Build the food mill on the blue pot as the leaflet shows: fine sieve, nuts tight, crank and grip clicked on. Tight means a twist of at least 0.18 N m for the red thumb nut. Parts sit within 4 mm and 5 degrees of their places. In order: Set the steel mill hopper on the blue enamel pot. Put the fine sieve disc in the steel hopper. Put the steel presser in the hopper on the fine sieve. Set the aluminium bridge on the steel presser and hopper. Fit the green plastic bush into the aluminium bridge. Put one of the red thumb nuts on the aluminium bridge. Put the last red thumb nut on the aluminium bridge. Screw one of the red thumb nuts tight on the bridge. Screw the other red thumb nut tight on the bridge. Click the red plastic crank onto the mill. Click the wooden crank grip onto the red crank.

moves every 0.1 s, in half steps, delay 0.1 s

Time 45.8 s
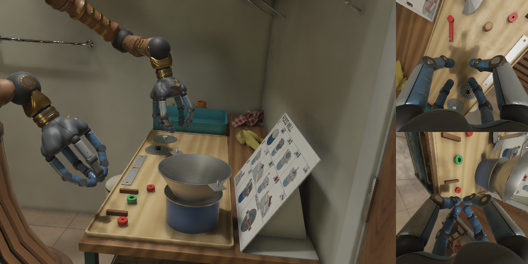C518 R439601451562578496554453430015t500483678i518500679m500518679r483501679e327544375 L485594551525596491466500406062t500537679i537500679m500456679r464500679e416525646

L478530601504500512500t500500499i500500499m500506500r499500500e451490549
L479532599505500511500r499500500e451488544
L479532599505500511500t500501500i501500500e453486541
L479534599505500511500e456486538
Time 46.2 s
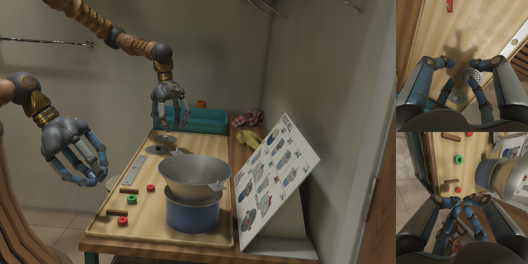C518 R439601451562578496554453430015t500483678i518500679m500518679r483501679e327544375 L480601573518598494466500406055t500537678i536500678m500462679r464500679e404523657

L478534598503500509500e456488533
L479536596503500509500e458488530
L480536598505500511500e463488526
L479538596505500511500e467490521
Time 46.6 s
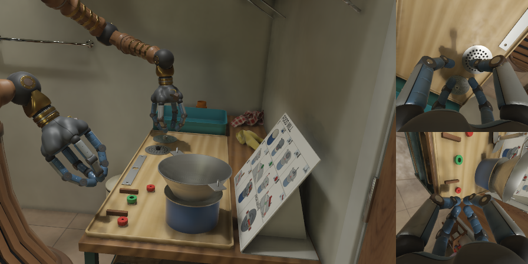C518 R439601451562578496554453430015t500483678i518500679m500518679r483501679e327544375 L476609595510599496466500406054t500537679i537500678m500463679r463500679e393520665

L480540595503498509500e469492518
L478542591503498509500e473492515
L481538579504500508500e482496509
L486532560504500505500e489500505
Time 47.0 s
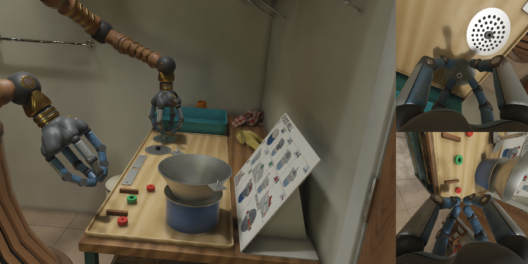C518 R439601451562578496554453430015t500483678i518500679m500518679r483501679e327544375 L471618616503600498467499406054t500537679i537500678m500463679r463500679e385518670

L493526536502500504500e498504499
L495516518
L497506505502500501500
L497500501
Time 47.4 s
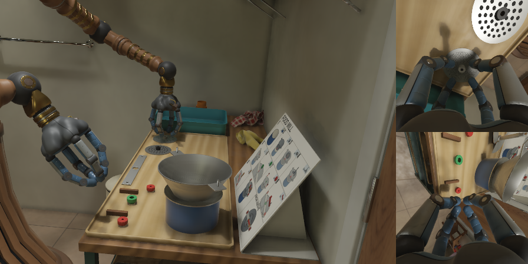C518 R439601451562578496554453430015t500483678i518500679m500518679r483501679e327544375 L470624623500600499466499406054t500537679i537500678m500463679r463500679e383519671

hold
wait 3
L498498496
hold
hold
